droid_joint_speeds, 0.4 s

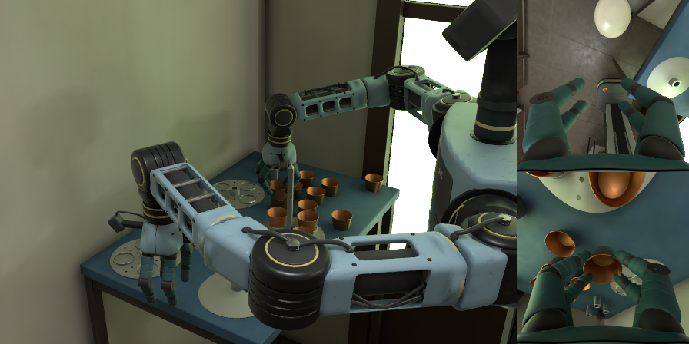R joints 79 76 -89 96 78 -81 4, 464 -447 90, 4 -13 -99, 95 30 0, 31, tips 19 -24 130, 19 24 131, -19 24 131, -19 -24 131. L joints 93 30 -86 77 -89 96 -43, 552 148 203, 0 0 -100, 0 -100 0, 49, tips 19 33 131, 19 -32 131, -19 -32 131, -19 32 131. Torso joints 691. Base. Camera 247 927 825, 17 -88 -45, -98 -19 0

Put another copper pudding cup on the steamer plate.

[0.11, -0.84, -0.04, -0.69, 0.08, -0.21, 1.09, 0.86, 0.000, 0.000, 0.000, 0.000, 0.000, 0.000, 0.000, 0.000, 0.000, 0.000, 0.000, 0.000, 0.01, 0.00, 0.00, 0.01, 0.00, 0.01, 0.01, 0.56, 0.000, 0.000, 0.000, 0.000, 0.000, 0.000, 0.000, 0.000, 0.000, 0.000, 0.000, 0.000, -0.003, 0.000, 0.000, 0.000]
